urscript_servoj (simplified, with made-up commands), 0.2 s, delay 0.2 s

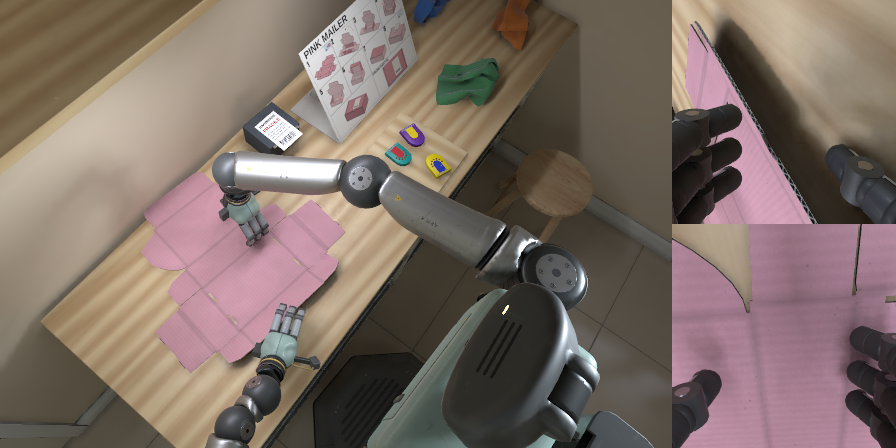R joints 89 -2 -118 36 -68 25 -44, 682 -66 857, 0 8 -100, -100 5 1, 80, tips 0 -50 144, 23 49 146, 0 48 146, -23 48 146. L joints 33 59 -71 129 -24 -24 56, 411 41 862, 35 -68 -64, -28 57 -77, 54, tips 0 36 144, 23 -35 146, 0 -35 146, -23 -35 146. Torso joints 745. Base. Camera 214 185 1999, 23 -33 -91, -75 -66 5
right: servoj([1.5478, -0.0300, -2.0679, 0.6304, -1.1825, 0.4410, -0.7698])
right: rq_move(92)
right: set_thumb([0.000, -0.050, 0.144])
right: set_index([0.023, 0.049, 0.146])
right: set_middle([0.000, 0.048, 0.146])
right: set_ring([-0.023, 0.048, 0.146])
left: servoj([0.5832, 1.0289, -1.2323, 2.2589, -0.4275, -0.4236, 0.9802])
left: rq_move(147)
left: set_thumb([0.000, 0.036, 0.144])
left: set_index([0.023, -0.035, 0.146])
left: set_middle([0.000, -0.035, 0.146])
left: set_ring([-0.023, -0.035, 0.146])
set_torso([0.745])
set_base([0.000, 0.000, 0.0000])

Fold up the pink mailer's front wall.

right: servoj([1.4708, -0.1797, -2.4114, 0.3399, -1.0150, 0.7653, -0.7126])
right: rq_move(94)
right: set_thumb([0.000, -0.049, 0.144])
right: set_middle([0.000, 0.048, 0.147])
left: servoj([0.5933, 1.0177, -1.2283, 2.2416, -0.4401, -0.4177, 0.9880])
left: rq_move(143)
left: set_thumb([0.000, 0.037, 0.145])
set_torso([0.746])
